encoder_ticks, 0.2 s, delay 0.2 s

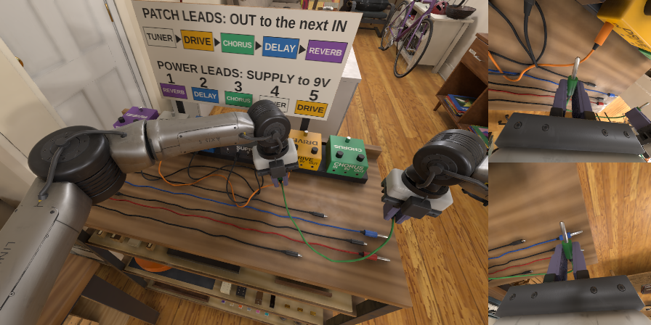R joints 103 45 -101 96 -81 87 -120, 551 -246 96, 0 0 -100, -16 -99 1, 13. L joints 96 19 -94 80 -79 75 -104, 593 11 91, 3 -26 -97, 27 -93 25, 13. Torso joints 228. Base. Camera 237 19 517, 66 16 -73, 23 -97 0
3214,2558,897,3146,1122,3040,680,13,3135,2261,984,2959,1152,2906,868,13,228,0,0,2048

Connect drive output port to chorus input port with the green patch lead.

3207,2559,905,3108,1119,3047,541,0,3102,2126,1009,2779,1156,2907,668,0,228,0,0,2048
